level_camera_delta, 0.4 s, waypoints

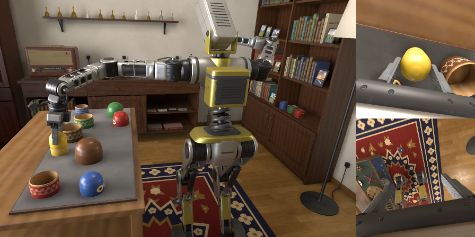R 263 267 1513, 0 100 0, 98 0 19, 110. L -474 439 871, -14 99 -2, -19 0 98, 64. Camera 519, 1 36 93, 100 -3 0

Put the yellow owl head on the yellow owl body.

R500500500 L500509500500500500488
